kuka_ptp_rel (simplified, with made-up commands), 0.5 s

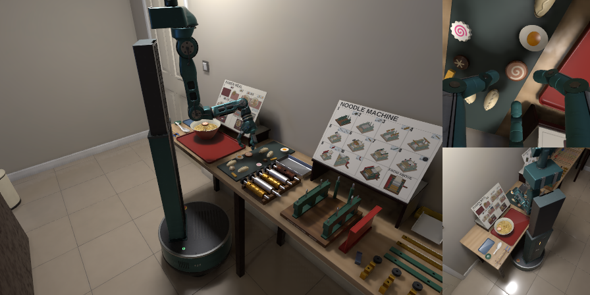R joints -2 -4 104 -37 -85 -113, 383 -52 86, 0 1 -100, -40 92 1, 59, tips 0 -38 152, 33 19 152, -33 19 153. Torso joints 833. Base. Camera 97 -1342 836, 8 86 -50, 99 -12 -5

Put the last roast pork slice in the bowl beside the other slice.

PTP_REL {A1 -0.26, A2 0.15, A3 -7.10, A4 -0.64, A5 5.36, A6 4.46}
GRIP(58.9)
